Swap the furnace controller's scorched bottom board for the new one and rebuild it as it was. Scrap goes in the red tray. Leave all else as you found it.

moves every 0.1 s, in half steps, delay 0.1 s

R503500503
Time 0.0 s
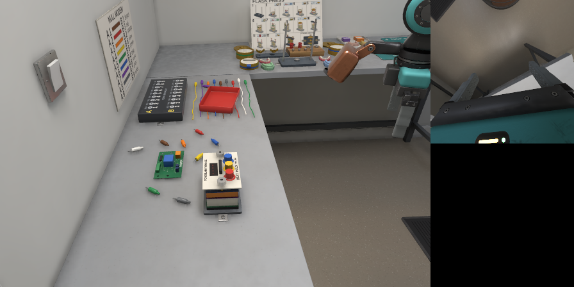C534 R598587398500600500466500406110

B503500500
B512500500
R502500501 B524499500
B537499500
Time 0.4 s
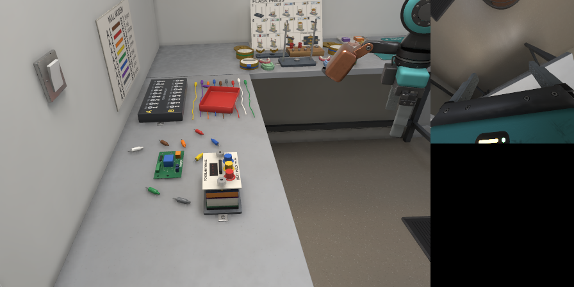C534 R595587399500600500466500406110

B547498500
B557498500
B564498500
B569498500
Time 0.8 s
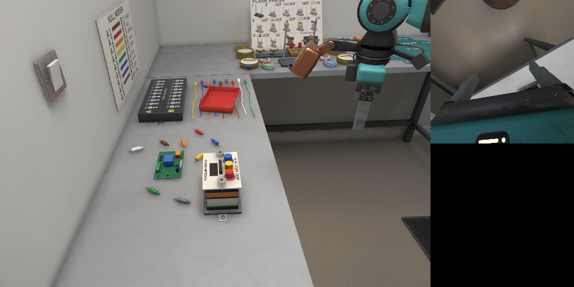C534 R577587406500600500466500406110

B570498500
B571498500
B569498500
B565498500
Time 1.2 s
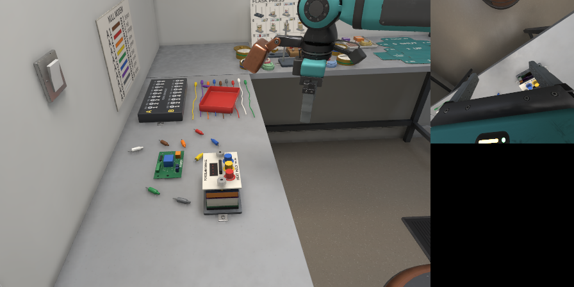C534 R551588417500600500466500406110

B558498500
B549499500
B539499500
B527500500
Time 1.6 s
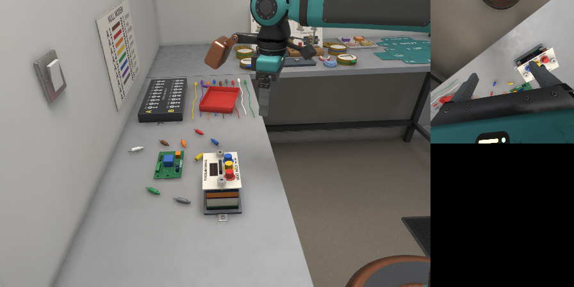C534 R528588426500600500466500406110

B515500500
hold
hold
hold
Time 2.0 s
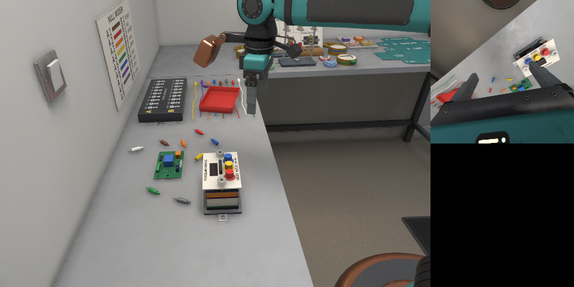C534 R525588427500600500466500406110

hold
hold
hold
R500498497
R490506484500494500500
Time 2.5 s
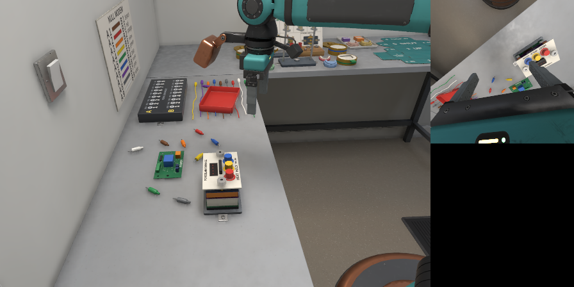C534 R525588427500600500466500406110

R479514466500486500500
R460528442500474500500
R446536422500464500460
R437544408500458500460
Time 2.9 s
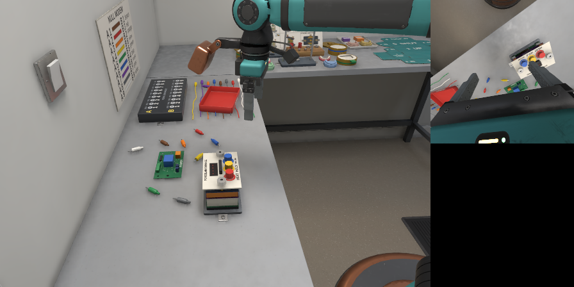C534 R521590422500600500474500403110

R430548400500456500460
R430548397499454502460
R430550397499454502463
R432548399499456502500
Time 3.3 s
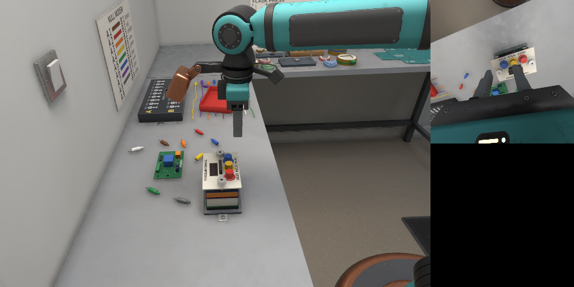C534 R509599405501600501501501400027

R435546404499458502500
R446538419499464502500
R459528438499472502500
R475518462
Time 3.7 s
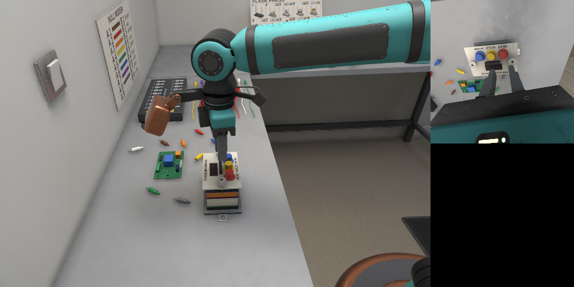C534 R500605393500600501519501402027

R487508481
hold
hold
hold
hold
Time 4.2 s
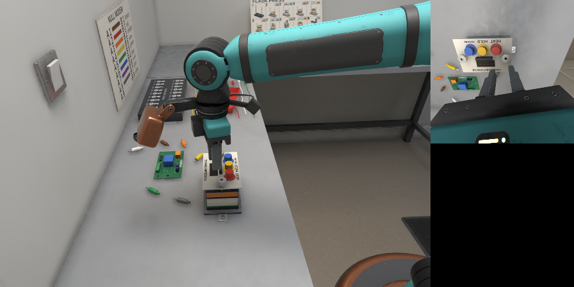C534 R498607390500600500524500403027

hold
R503496500
hold
R503494500
R503496500
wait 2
R514510493
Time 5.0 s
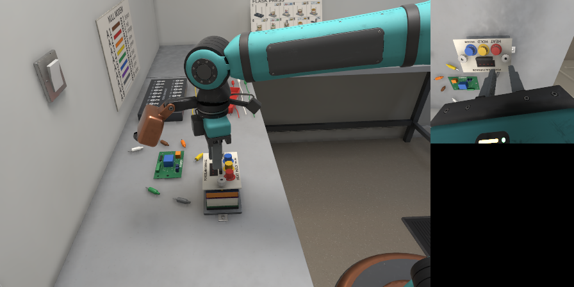C534 R498607390500600500524500403027

R525524487
R529544485
R523558488
R511562494
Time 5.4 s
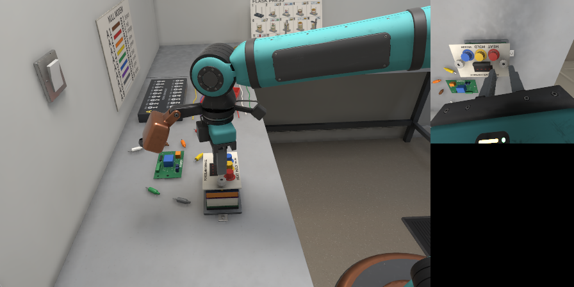C534 R501611388500600500524500403027

R505556497
R503538500
hold
hold
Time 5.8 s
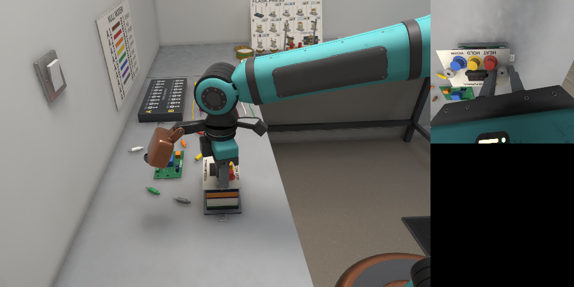C534 R502619387500600500524500403027

hold
R501498498500500500484
hold
hold
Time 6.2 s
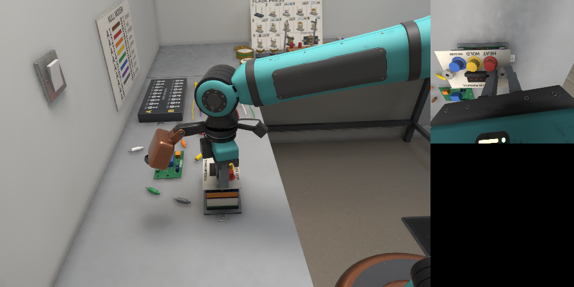C534 R502620388500600500524500403021

hold
R501498498500494500500
R501498498500462500500
R501498498500426500500
R501498498500396500500
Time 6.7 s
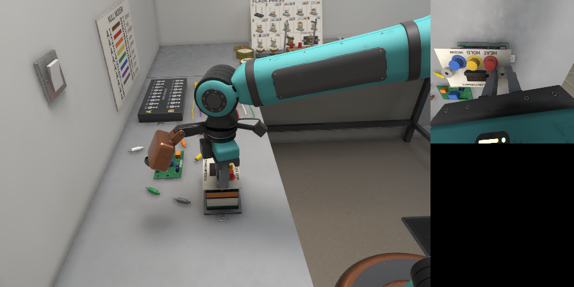C534 R502620388500600500532500405020

R501498498500388500500
R501498498498414499500
R503498497498450499510
R503498497498480499503
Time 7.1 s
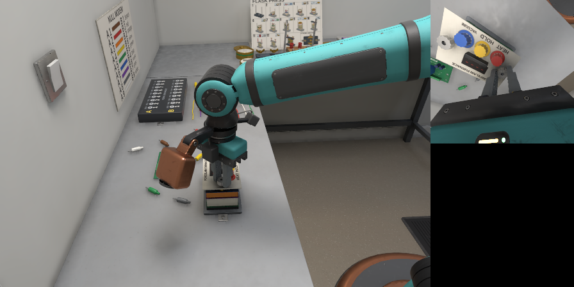C534 R502620388500600500576500435020

hold
R503498500500498500500
hold
hold
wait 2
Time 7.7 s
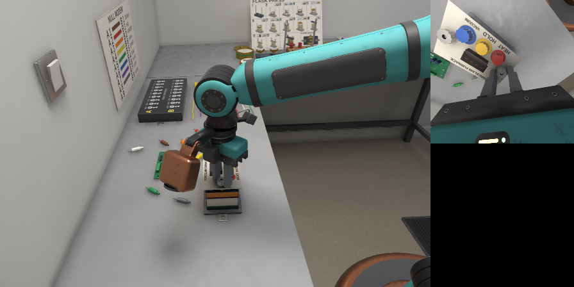C534 R502620387500600500579500439023

hold
R504498514
R506498524
R513498519
R514496502
R501496474
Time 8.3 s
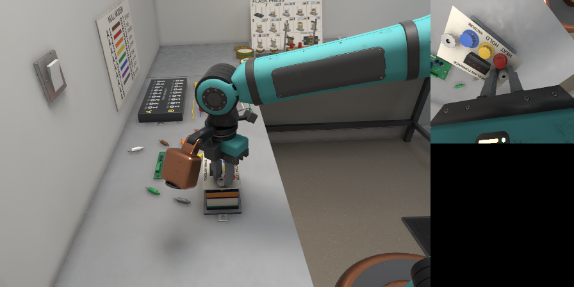C534 R502620389500600500579500439024

R485496453
R474498459
R477498480
R498498514
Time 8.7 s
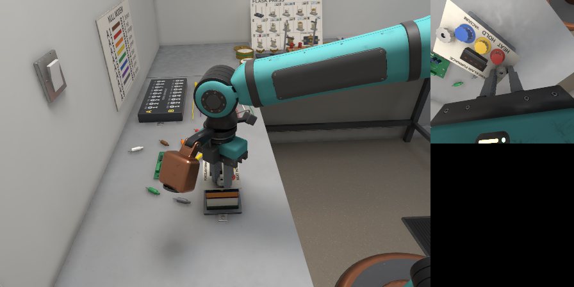C534 R501620386500600501579501439025

R517498541
R528498538
R528496516
R507496482
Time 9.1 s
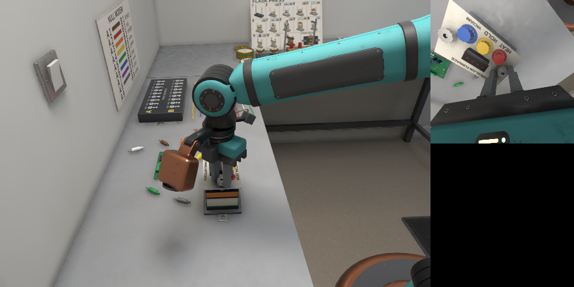C534 R502620388500600500579500439024

R487496457
R474496459
R477498480
R498498514
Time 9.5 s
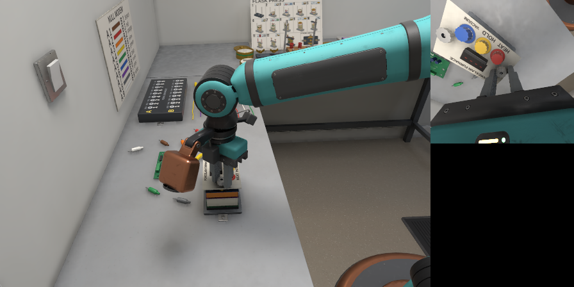C534 R500620385500600501579500439024

R517498541
R528498538
R528496516
R507498482
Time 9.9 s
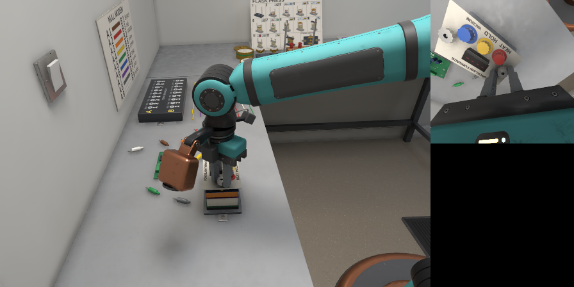C534 R502620388500600500579500439024

R487498457
R474498459
R476498479
R498498514
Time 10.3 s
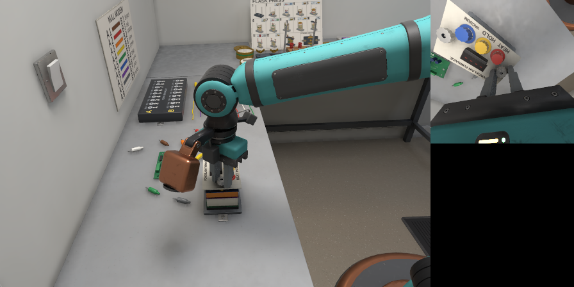C534 R501620386500600501579500439024

R517498541
R530496539
R528496516
R507496482
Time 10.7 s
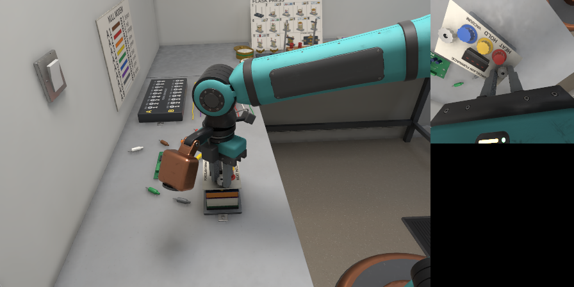C534 R502620388500600500579500439024

R487498457
R474498459
R476498479
R497498513
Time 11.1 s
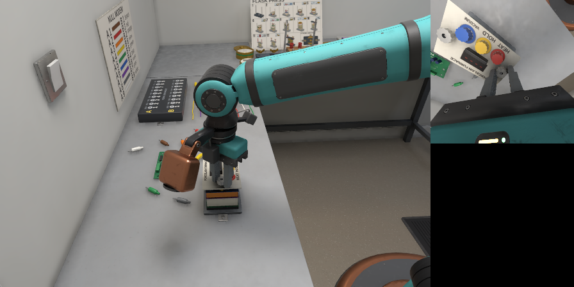C534 R501619386500600501579500439025

R517498541
R530496539
R530496518
R507496482
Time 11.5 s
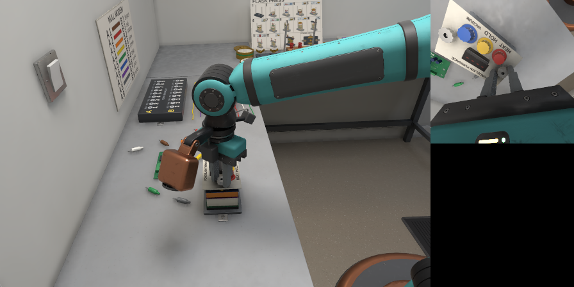C534 R502619388500600500579500439024

R485498456
R474498459
R476498479
R498498514
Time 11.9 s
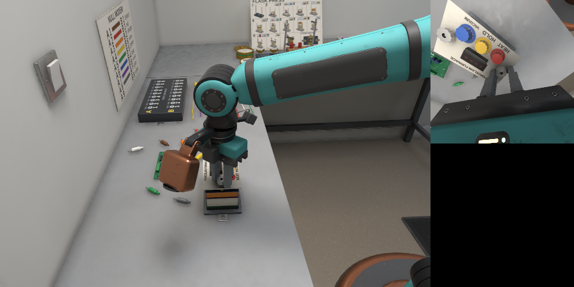C534 R500619385500600501579500439024

R517498541
R531496537
R530496520
R517498496
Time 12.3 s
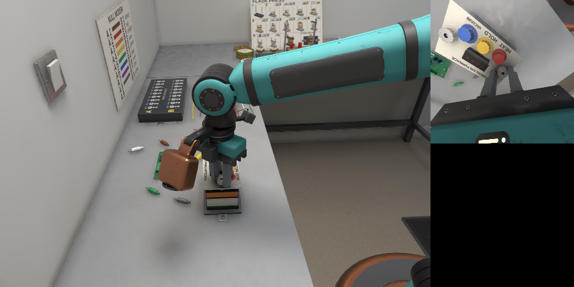C534 R502619389500600500579500439023

R503498479
R493498481
R491498487
R494498495
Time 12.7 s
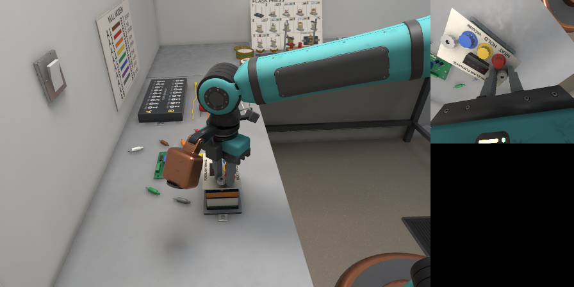C534 R503619388500600500579500439025

hold
hold
hold
R502498513
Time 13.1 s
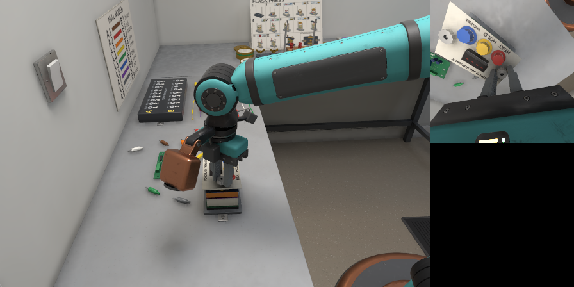C534 R502619388500600500579500439023

R506498521
R513496519
R516496503
R502496476
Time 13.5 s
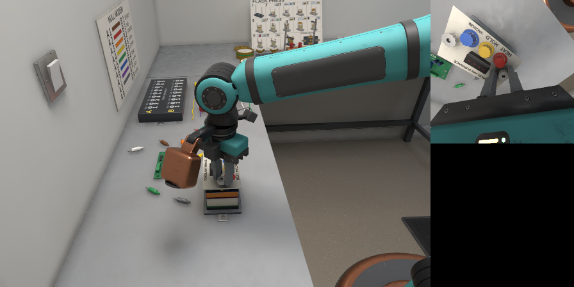C534 R503619390500600500579500439023

R485498453
R473498458
R476498479
R498498514
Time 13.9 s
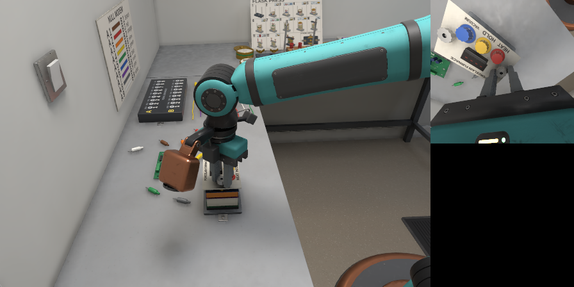C534 R501619386500600501579501439024

R519498543
R530498539
R528498516
R507498482
